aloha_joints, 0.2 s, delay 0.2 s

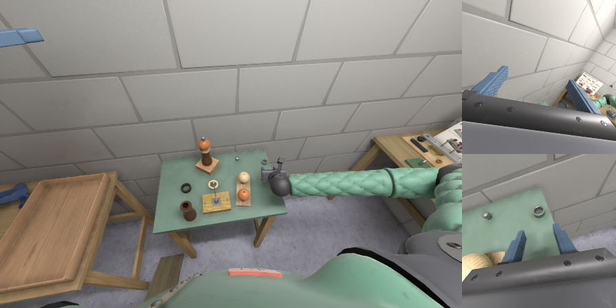R joints 44 61 -90 126 -11 -70 -81, 612 -283 61, 80 -9 -60, -11 -99 0, 51. L joints 11 70 16 133 -77 37 0, 615 346 679, 66 -74 -7, -73 -67 14, 110. Torso joints 884. Head -9 49. Camera 135 -11 789, 64 -10 -76, -15 -99 0
[0.196, 1.227, 0.278, 2.314, -1.350, 0.654, 0.006, 1.00, 0.760, 1.069, -1.578, 2.193, -0.188, -1.225, -1.418, 0.47, 0.884, -0.153, 0.862]

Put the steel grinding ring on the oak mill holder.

[0.195, 1.226, 0.280, 2.314, -1.350, 0.654, 0.007, 1.00, 0.790, 0.999, -1.519, 2.098, -0.109, -1.298, -1.404, 0.47, 0.884, -0.153, 0.862]
